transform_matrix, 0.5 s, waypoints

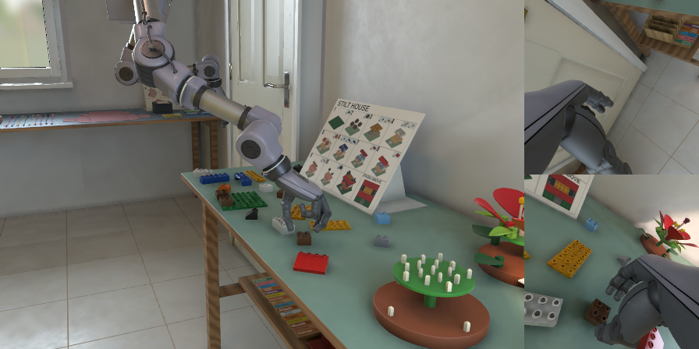R 395 -622 45, 1 0 -100, 99 -11 1, 44, tips 15 17 125, 23 76 125, 5 76 126, -11 40 66, -27 38 59. L 218 359 152, -47 26 -85, -88 -3 48, 96, tips 15 12 123, 26 -105 124, 5 -106 125, -16 -106 122, -39 -101 104. Base. Camera 175 -1581 428, 12 96 -26, 99 -13 0
right matrix: 0.109 0.994 0.006 0.395 0.994 -0.109 0.003 -0.622 0.004 0.005 -1.000 0.045; gripper: 0.044; thumb: 0.015 0.017 0.125; index: 0.023 0.076 0.125; middle: 0.005 0.076 0.126; ring: -0.011 0.040 0.066; little: -0.027 0.038 0.059
left matrix: -0.101 -0.879 -0.465 0.218 -0.966 -0.026 0.259 0.359 -0.239 0.476 -0.846 0.152; gripper: 0.096; thumb: 0.015 0.012 0.123; index: 0.026 -0.105 0.124; middle: 0.005 -0.106 0.125; ring: -0.016 -0.106 0.122; little: -0.039 -0.101 0.104
base: 0.000 0.000 0.000

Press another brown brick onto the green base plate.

right matrix: 0.109 0.994 0.006 0.398 0.994 -0.109 0.002 -0.618 0.002 0.005 -1.000 0.021; thumb: 0.015 0.018 0.125; index: 0.023 0.076 0.126; ring: -0.012 0.040 0.066; little: -0.027 0.038 0.060
left matrix: -0.099 -0.882 -0.462 0.218 -0.968 -0.022 0.250 0.358 -0.230 0.472 -0.851 0.151; little: -0.040 -0.102 0.103
